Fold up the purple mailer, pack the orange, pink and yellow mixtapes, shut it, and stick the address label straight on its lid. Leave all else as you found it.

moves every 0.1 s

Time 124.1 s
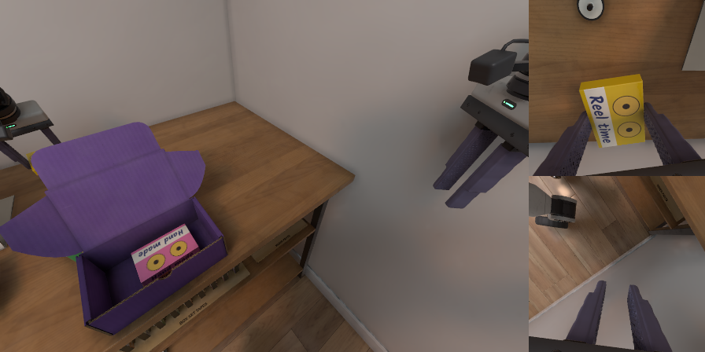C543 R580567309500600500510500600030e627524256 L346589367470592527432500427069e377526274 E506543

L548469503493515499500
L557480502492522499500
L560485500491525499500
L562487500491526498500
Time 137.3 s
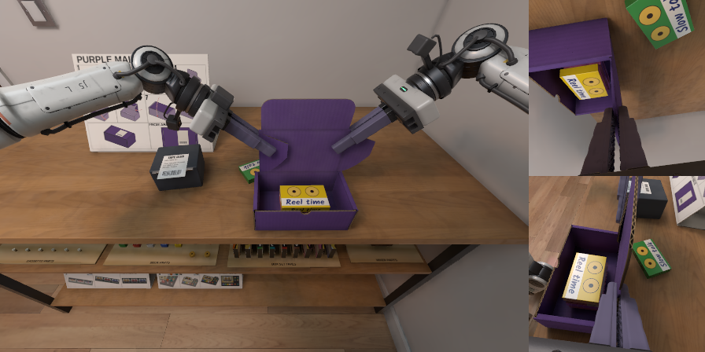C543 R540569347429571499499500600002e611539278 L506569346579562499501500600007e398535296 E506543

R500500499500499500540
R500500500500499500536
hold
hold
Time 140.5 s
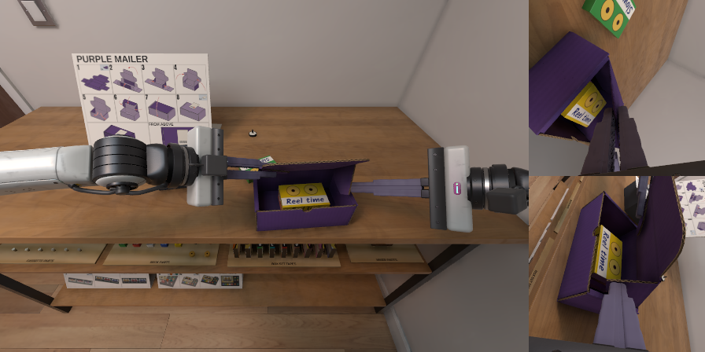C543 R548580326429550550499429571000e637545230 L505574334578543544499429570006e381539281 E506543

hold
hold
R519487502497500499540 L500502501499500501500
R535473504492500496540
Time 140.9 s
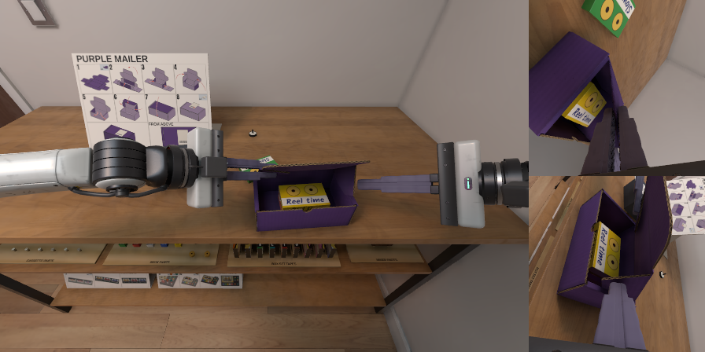C543 R554576327430553548499431573000e637544229 L505574334579543544499429570006e381540281 E506543

R524468506483501490540
R505469507474502484540e486488563
R497469509469504479540e473475582 Le500499501
R495468507469506477536
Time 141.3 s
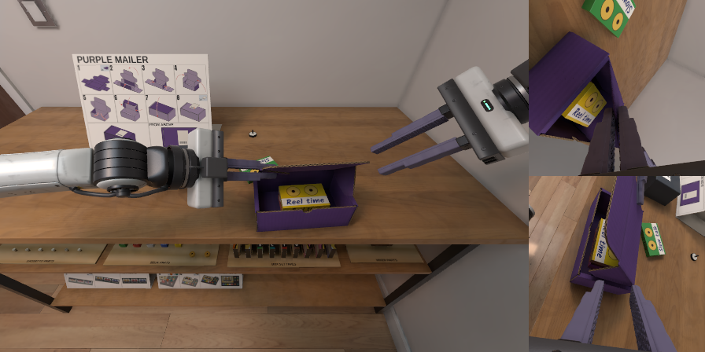C543 R557565330444578528489460591036e631539251 L505575334579543544499429570006e381540281 E506543

R487467504471507476500
R477468502474507477500e437447564
R462477497483505483500e445453541
R449487493493503492500
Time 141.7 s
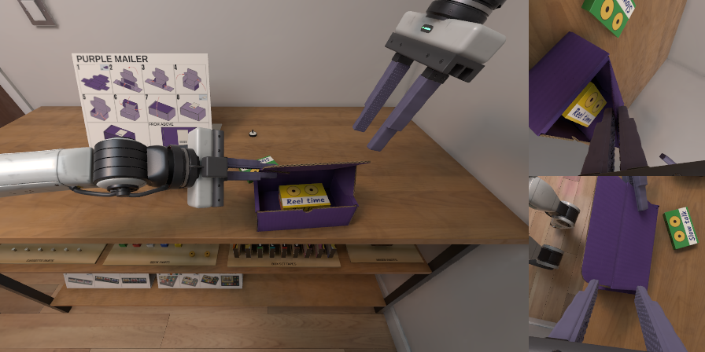C543 R543551329473596498491500600051e608519277 L506575334579543544499429570006e381540281 E506543

R443495491
R443498491
R451504492
R463512494
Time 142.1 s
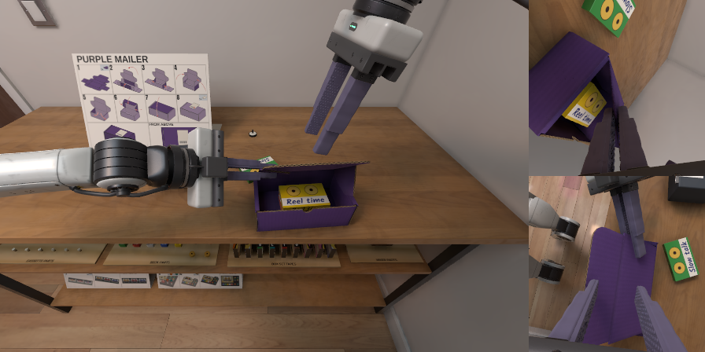C543 R521552326474597498492500600051e595515285 L506575334579543544499429570006e381540281 E506543

R479520496500500500500
R493525498
R500525500
R501525502501500501500
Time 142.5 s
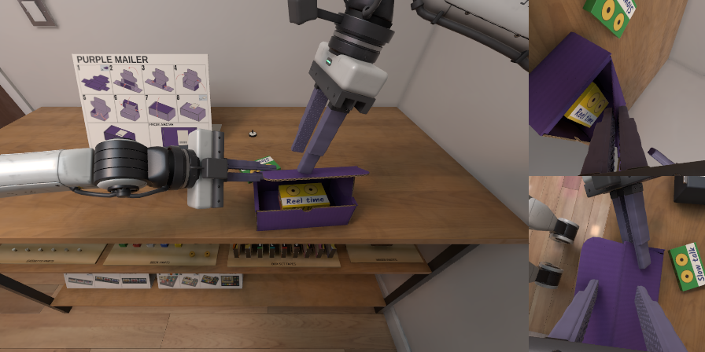C543 R517561325474597498492500600051e593519287 L505576334578544544501429570007e381540281 E506543

R500525504504500500500
R500526505506500500500
R500524508508500501500
R501522511508500501500
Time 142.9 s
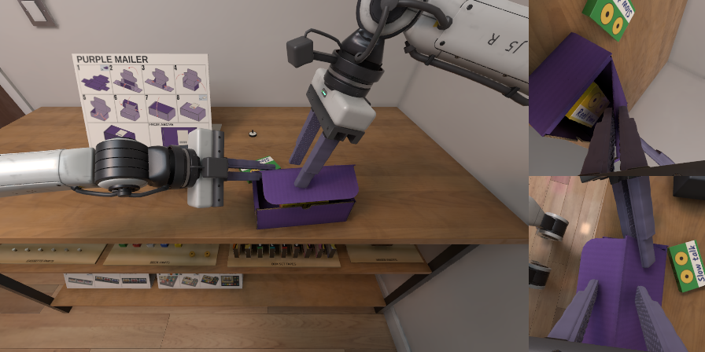C543 R517570326473596505492492599051e597523286 L505576335577544545500428570007e381540282 E506543

R500519514508500501500
R500518514507500500500 L502499497499501498500
R501514508506500500500 L502500496503501498500
R501508502504500500500 L502503494507501499500
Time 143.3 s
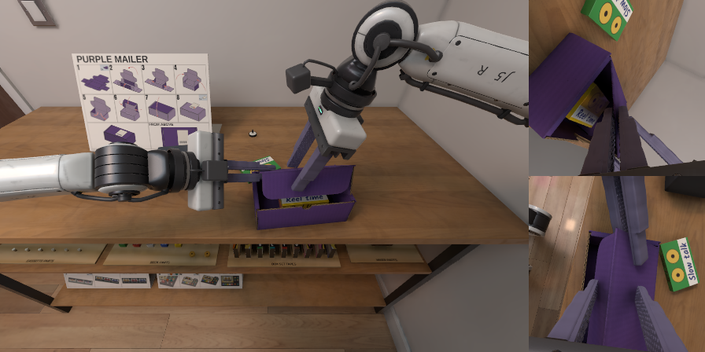C543 R517576330473595514492484598052e599526285 L505576334578542547500426567007e381541281 E506543

R502507498 L502504494509501500500
R501506498501500500497 L502505494509501500500
R501506498 L502505494509501501500
R501506498 L502505494509501501500
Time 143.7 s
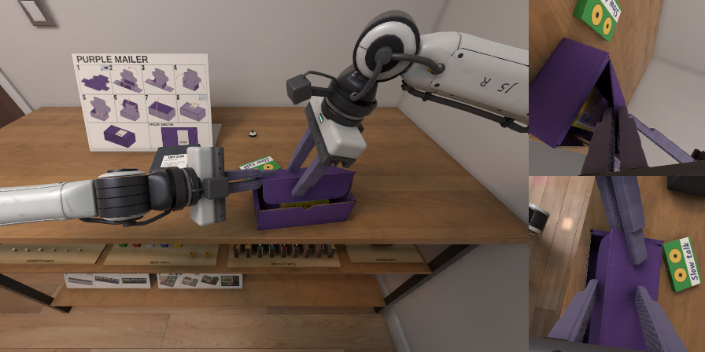C543 R517578329473595515492482598052e601527285 L505578333577535553500416555006e380549279 E506543

R501506498 L502506494509502501500e499518494
R501506498 L502506494509502500500e499524491
L501504496505501500500e500518493
L501502497
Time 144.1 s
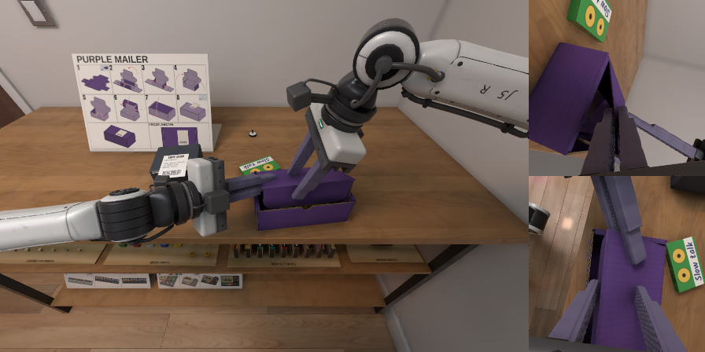C543 R517580328473595515492482598050e601528284 L505579332577530556501411546006e380558276 E506543

hold
L501501498500501500500
hold
hold
L501501498499501500510
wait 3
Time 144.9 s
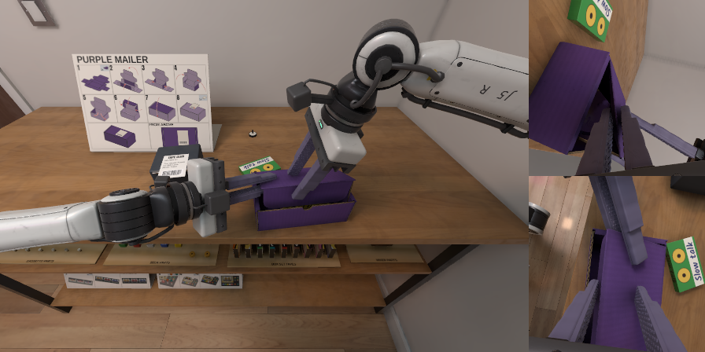C543 R517580328473595515492482598050e601528284 L506580331577530556501411546017e380558276 E506543

L498500499
L484498499e488497484
L467496498e476492467
R501502500 L458495497e472485458
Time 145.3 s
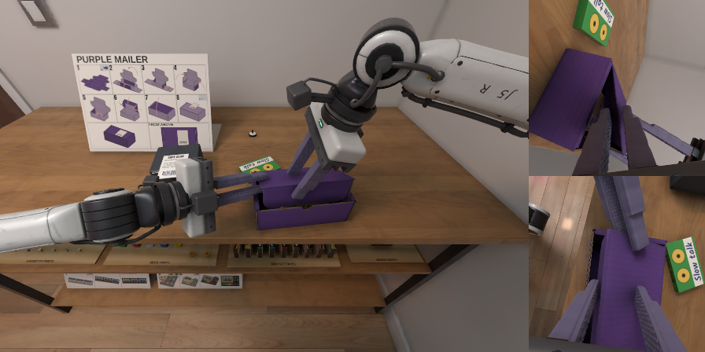C543 R517579328473595515492482598050e601528284 L498579331578530555501411546016e375556269 E506543

L459496497
L474498498
R501502500499500500523
R501503498497500500500 L500500501
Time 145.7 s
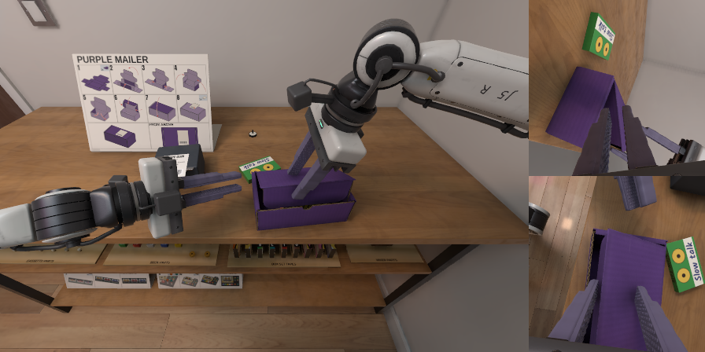C543 R517579328473595515492482598051e601528284 L487578330578530555501411546016e368549258 E506543

R501504495496500500500
R501504492495500499500
R501504493494501499500
R501506494492501499500
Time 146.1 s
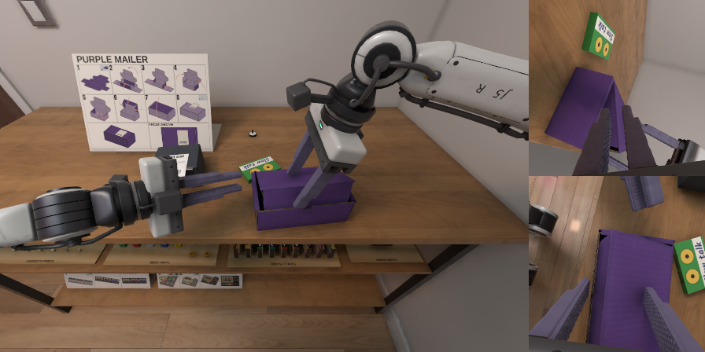C543 R517580326473596509492488599074e601529285 L487578330578530555501411546016e368549258 E506543

R501510494489500499500
R501512496491500499500
R501511497495500499500
R501511498
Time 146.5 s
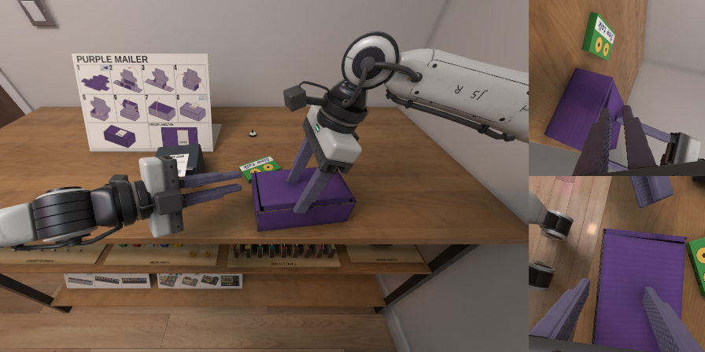C543 R517584324474597499492499600074e598531286 L487578330578530555501411546016e368549258 E506543

R501510499
R501507499
hold
R501503499499500500500
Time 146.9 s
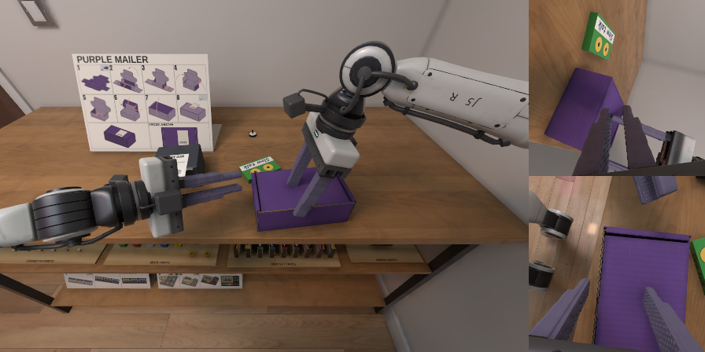C543 R517586324474597499492499600074e599532286 L487578330578530555501411546016e368549258 E506543

hold
hold
hold
L500500500
R501499499e499499501 L500497500e500497499
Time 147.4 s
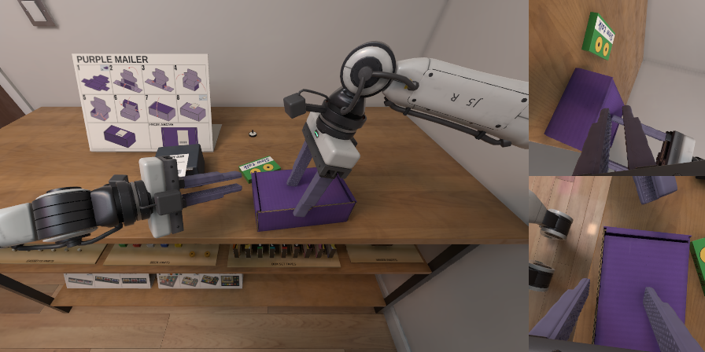C543 R517586324474597499492499600074e599532286 L487578330578530555501411546016e368549258 E506543

R501493499e499492501 L500490500e500491500
R500484500e499484501 L500483500e500484500
R500476500e499479500 L500477500e500479500
R499472500e499476500 L500473500e500475500
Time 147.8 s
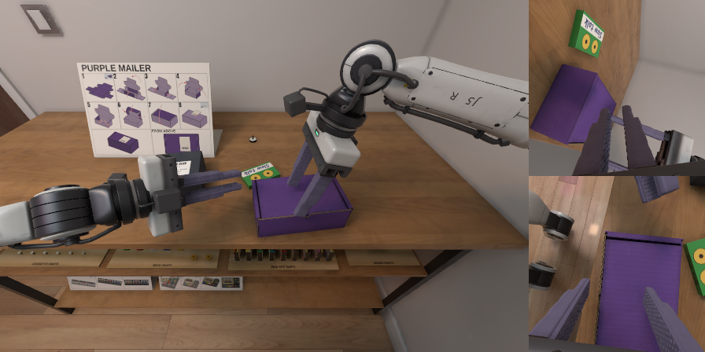C543 R517586324474597498492500600074e598533286 L487576330578530555501411546016e368550258 E506543

R500476500e499477500 L500476500e500476500
R500478500e500477500 L500478500e500478500
R500479500e500478500 L500479500e500479500
R500479500e500479500 L500479500e500479500
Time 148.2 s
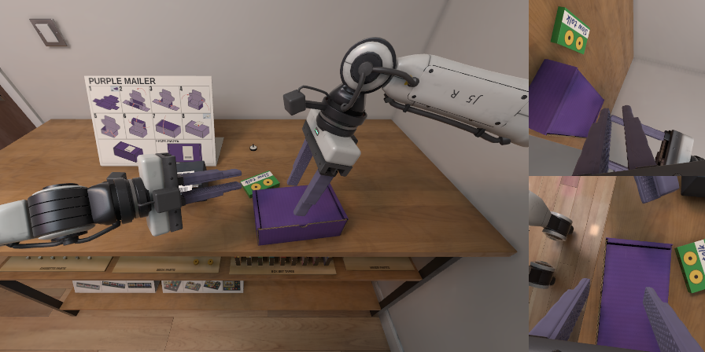C543 R517585324474597498492500600074e598532286 L487576330578530555501411546016e368549258 E506543

R500479500e500479500 L500479500e500479500
R500480500e500479500 L500479500e500479500
R500483500e500481500 L500482500e500480500
R500489500e501485500 L500489500e500485500
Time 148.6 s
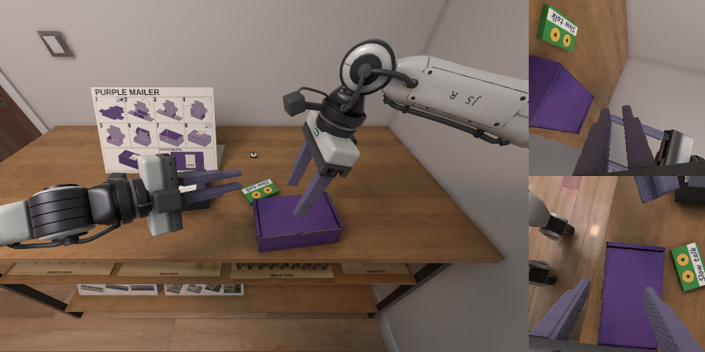C543 R517586324474597498492500600074e598533286 L487577330578530555501411546016e368550258 E506543

hold
R500499501
hold
hold
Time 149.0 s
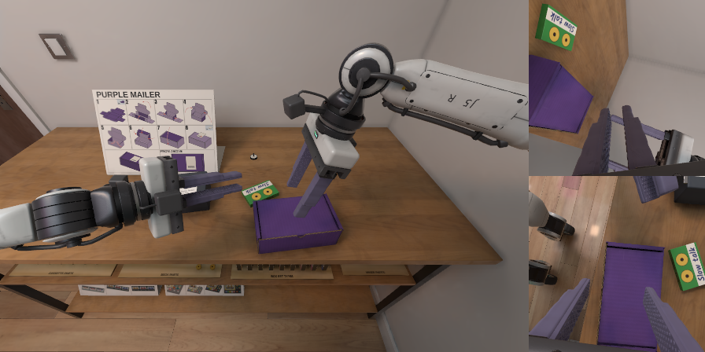C543 R517587324474597498492500600074e598532286 L487578330578530555501411546016e368549258 E506543

hold
hold
R500500500 L501499499500500499500
L503498496498501497500
L507497493495502495500
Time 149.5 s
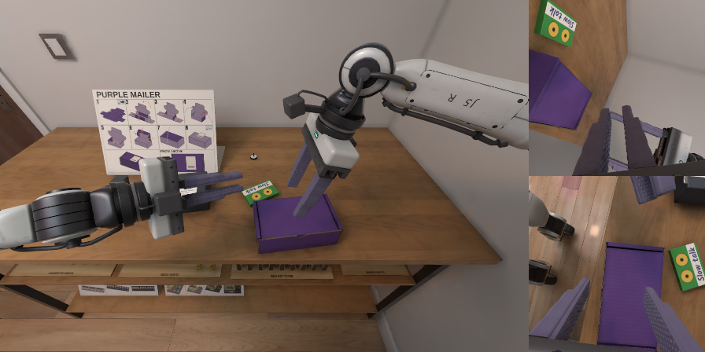C543 R517587324474597498492500600074e598532286 L488577328579529554499412548016e368550258 E506543

L510496490493503493500
L514493486490504490500
L516490484488504488500
L517486482486505485500
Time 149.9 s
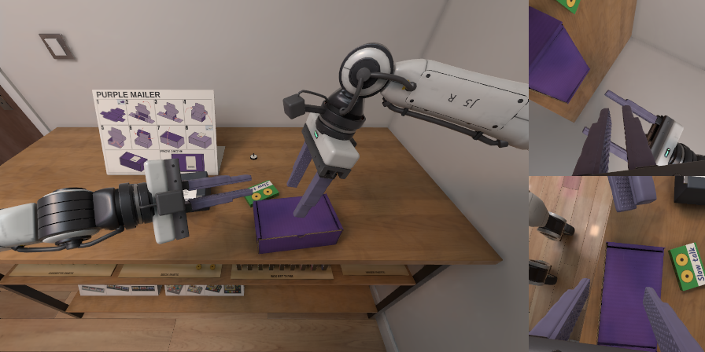C543 R517587324474597498492500600074e598532286 L494573322586523545489422562016e369550259 E506543

L518482481484505483500
L517477481482505481500
L516473482480505478500
L514469485479504476500
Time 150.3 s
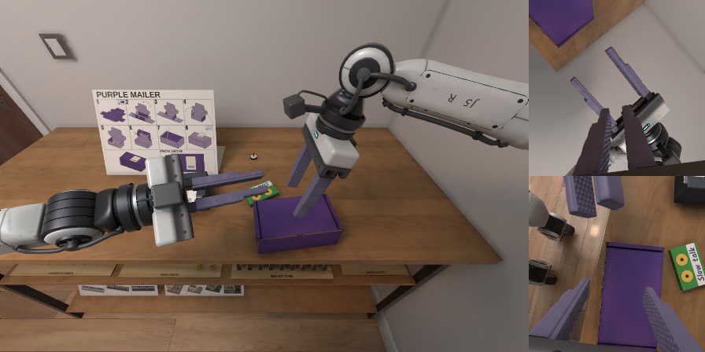C543 R517587324474597498492500600074e598532286 L501563315594507534474449582016e370550261 E506543

L511466490477503475500e503504506
L506462495476503474500e504498508
L501461503474501473500e503500507
L496464510472499472500e504503507
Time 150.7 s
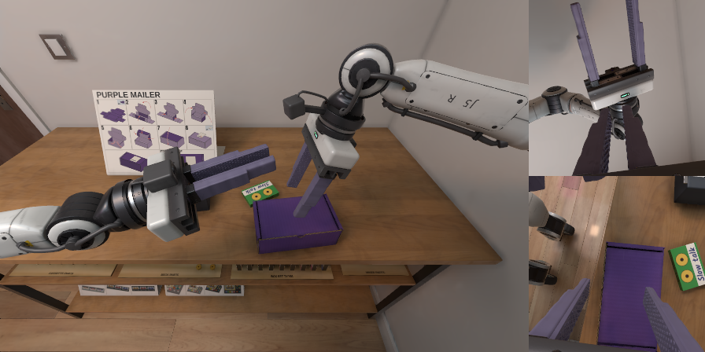C543 R517587324474597498492500600074e598532286 L503546314592482534465496593016e371551263 E506543

L490467518472497471500e504501508
L485473526471495472500e504501508
L480481533470494473500e504501507
L476491538469492473500e505502508
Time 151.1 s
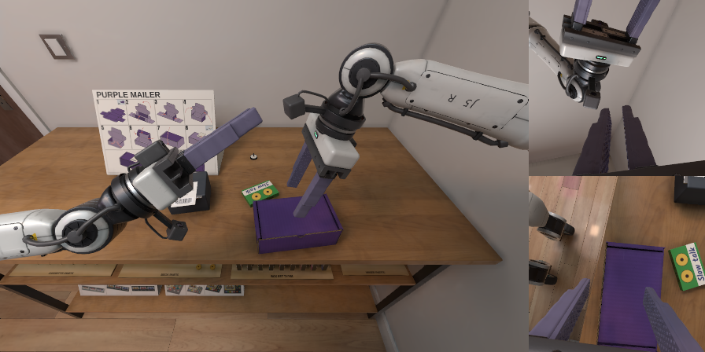C543 R517587324474597498492500600074e598532286 L496536326577465553468551580016e373551267 E506543

L473502541469489475500e505503508
L471515541469487477500e504503508
L469526539469486479500e505499509
L468536535469485482500e505499508
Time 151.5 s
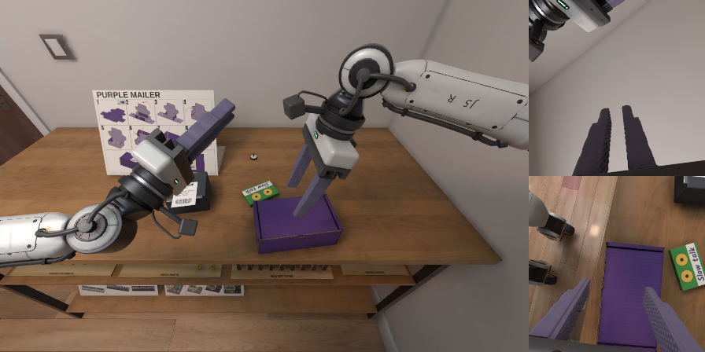C543 R517587324474597498492500600074e598532286 L483544343553474581481589541016e375552270 E506543

L468544530469484485500e506500508
L468550522470483487500e505500508
L468554514472482490500e505499509
L469556507473483493500e506499508
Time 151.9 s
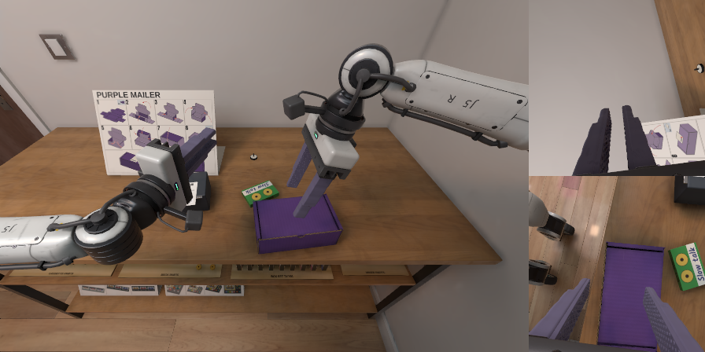C543 R517587324474597498492500600074e598532286 L469566352528506596495600495016e376552273 E506543

L471555500474483495500e505501508
L472552493476484497500e504499507
L474549487478485499500e504499507
L476543484480487500500e504500505
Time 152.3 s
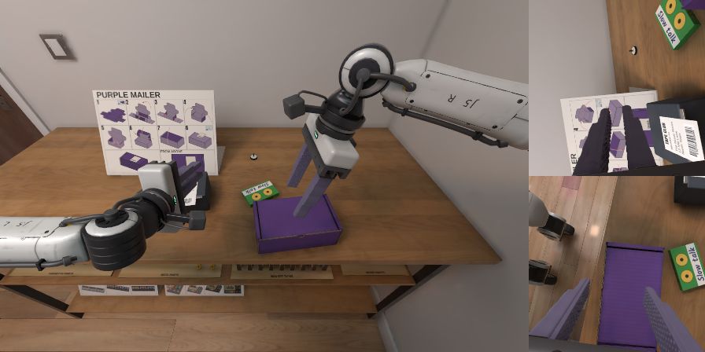C543 R517587324474597498492500600074e598532286 L458586349510535593503594465016e378551276 E506543

L478538482482488501500e503499505
L480532481484489502500e504498506
L483526482486491502500e504498505
L486521484489493502500
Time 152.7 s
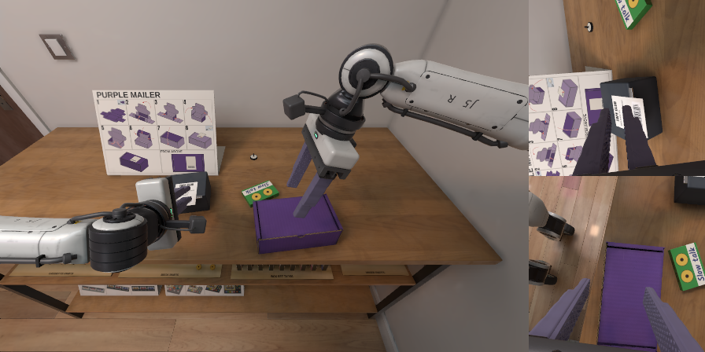C543 R517587324474597498492500600074e598532286 L449601340493558581509581443016e379551277 E506543

L488516487491494502500
L492511490494496502500
L495506494496497502500
hold
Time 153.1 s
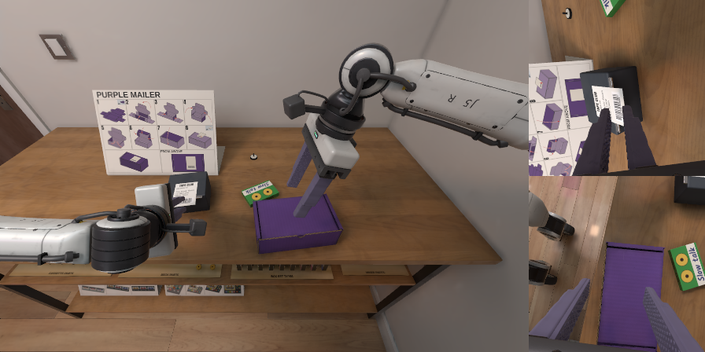C543 R517587324474597498492500600074e598532286 L446606336488564576510577437016e380551278 E506543

L499500500
L500500500
hold
L500500500500500500513
L499505501508500501500e503504502
L498512502519500503500e507517503
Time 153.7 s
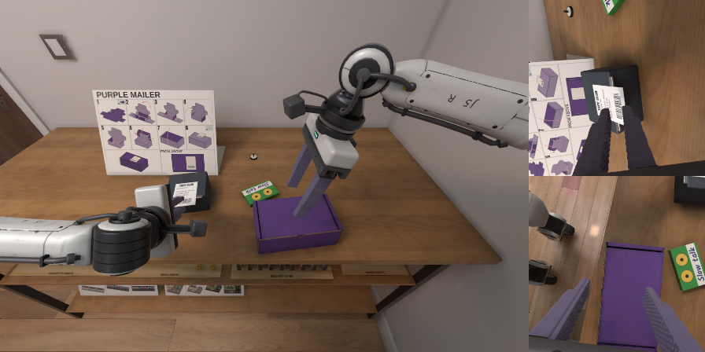C543 R517587324474597498492500600074e598532286 L445607337486561578510579440016e380552279 E506543

L498516502525500504500e510529503
L498515501526500504500e512533502
L499511504522501503500e512527501
L498507510515501502500e508514502
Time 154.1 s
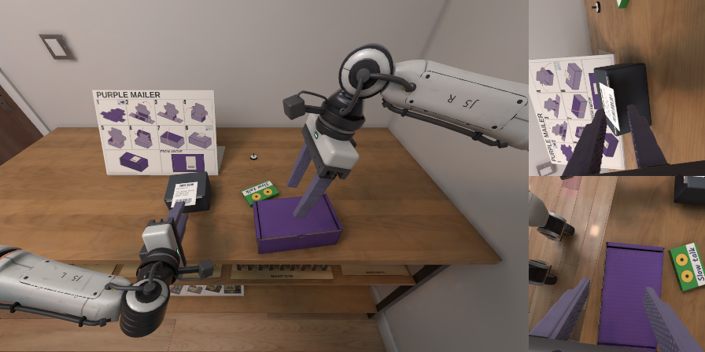C543 R517587324474597498492500600074e598532286 L444613337484532593505595468029e386565279 E506543

L497504516509501501500
L497502519
L498500516
L499499509
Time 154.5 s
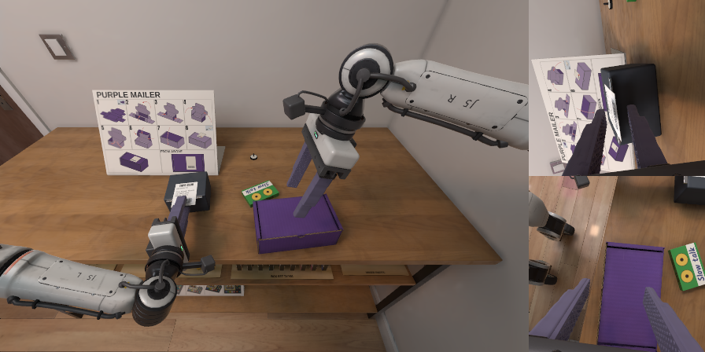C543 R517587324474597498492500600074e598532286 L443614345485521597504598480029e387565280 E506543

hold
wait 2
L500500500500500500470
hold
hold
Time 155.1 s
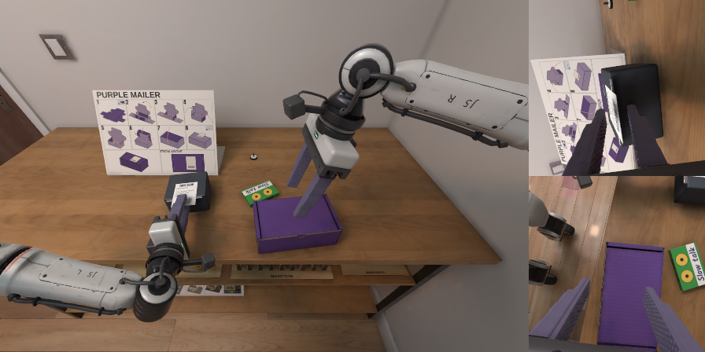C543 R517587324474597498492500600074e598532286 L443614345485521597504598480029e387565280 E506543

hold
hold
hold
L500500498
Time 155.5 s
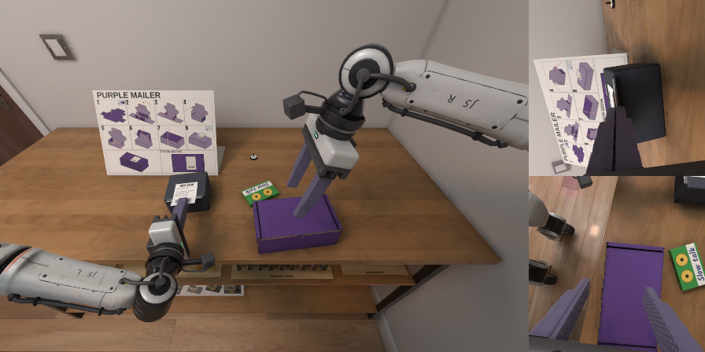C543 R517587324474597498492500600074e598532287 L443613346485520597504598481000e387565281 E506543

L501493495
L501484492
L501480491
L501481493
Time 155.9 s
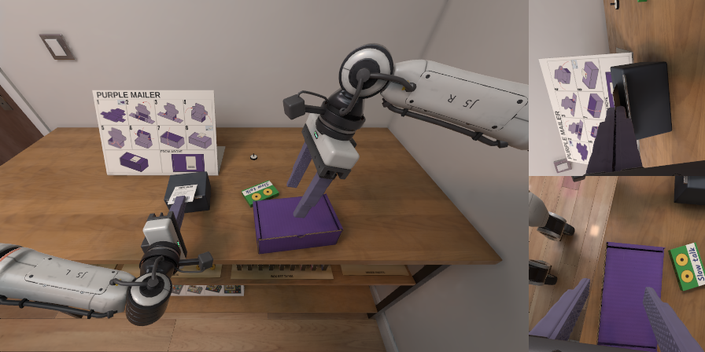C543 R517587324474597498492500600074e598532287 L443608343485521597504598479000e385563279 E506543

L501481493
L500484494
hold
hold
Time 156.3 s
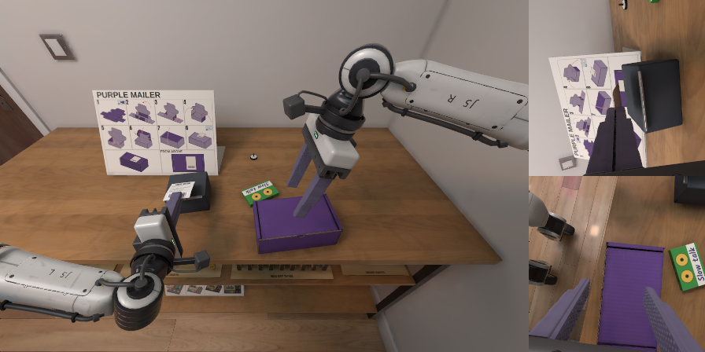C543 R517587324474597498492500600074e598532286 L444602340485521597504598479000e383561279 E506543

hold
hold
Le504495506
L501500500e507488513
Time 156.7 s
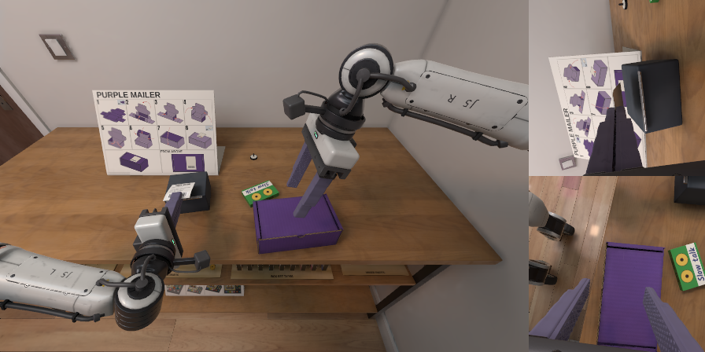C543 R517587324474597498492500600074e598532286 L444602340485521597504598479000e384560280 E506543

Le509484516
L500500500e512483517
Le512482517
Le513481517
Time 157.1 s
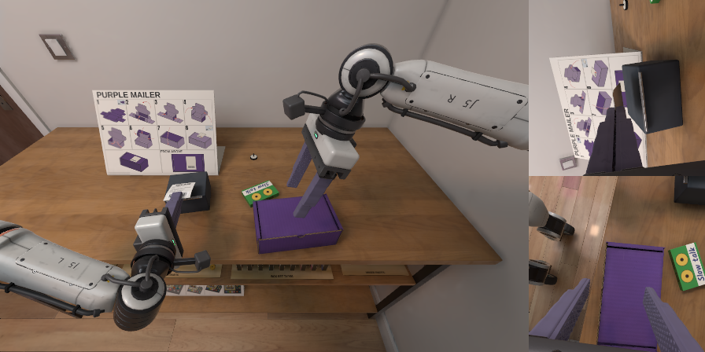C543 R517587324474597498492500600074e598532286 L444601340485520597504598480000e388553287 E506543

Le516481517
R501500501500500500460 L501500500e518482517
R514510511499499504460 L517493500498499500500e522493517
R531521525499498509460 L539484500497499500500e530502521
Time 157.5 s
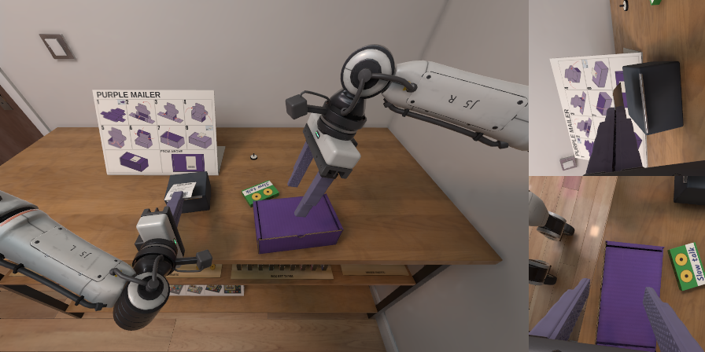C543 R520588326472596498491500600074e601534286 L447600341485521597504598479000e396546294 E506543

R541528533498498512500 L552480500496500500500e540502524
R542528534499498511500 L554481500495500499500e548491526
R536525530500498509500 L548485499495500499500
R531521525500498508500e503510497 L540488498495500499500e553465518
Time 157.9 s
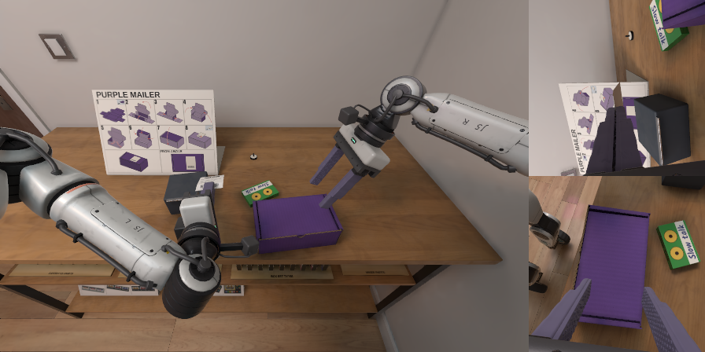C543 R536600340457590494488501599059e607544281 L469592340485528595505596472000e415545304 E506543

R527518522500499507460e499513499 L536492498494501499500e546466513
R519511515501500505463 L542493498492501499500e536486506
L551498496488501499500e540490504
R500500501 L556500494486501498500e544483502
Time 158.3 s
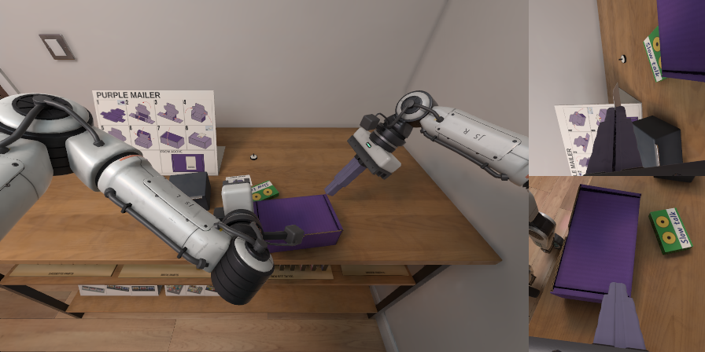C543 R545605346450586493487500599000e607549280 L488590339486540591506592461000e435535308 E506543

R500499500500500499500 L557504493484501497500e541490499
R500500500 L556508492483501497500
L555510492482502497500
L554510492482502497500e533503495
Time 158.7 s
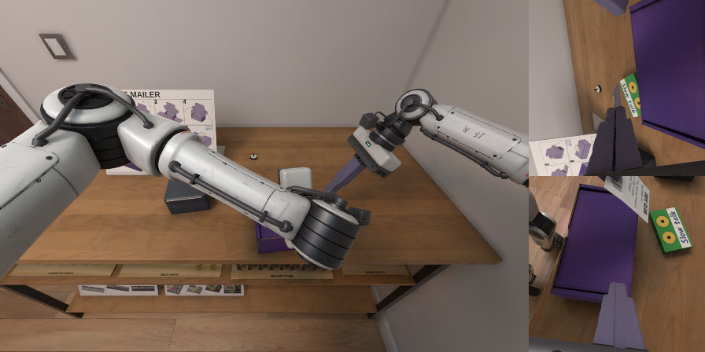C543 R544605346450587493487500599000e606548281 L513592336489562578509579439000e451534308 E506543

L551509492483502497500e531500494
L534505495489502498500e521499495
L513502498496501499500e505501499
Le500502500
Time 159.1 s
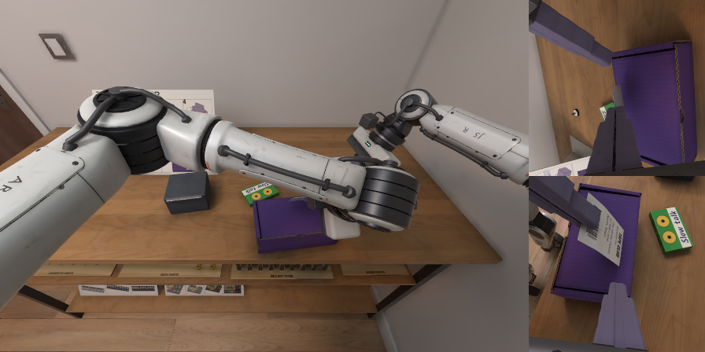C543 R544605346450587493487500599000e606548281 L528595333491575566510567426000e461534306 E506543

hold
L499501501
hold
hold
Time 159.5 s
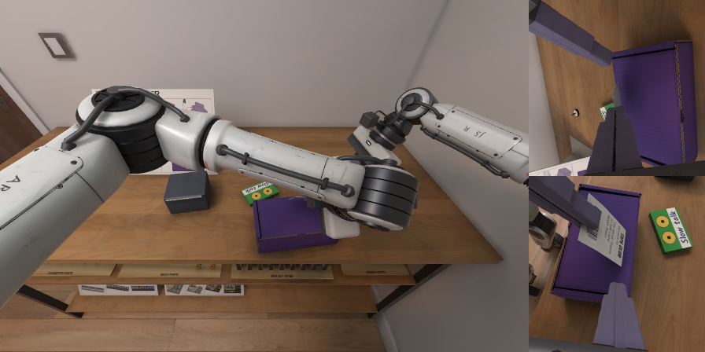C543 R544604346450587493487500599000e606548281 L527594333492574566510567426000e461533306 E506543

hold
L499501501
hold
hold
hold
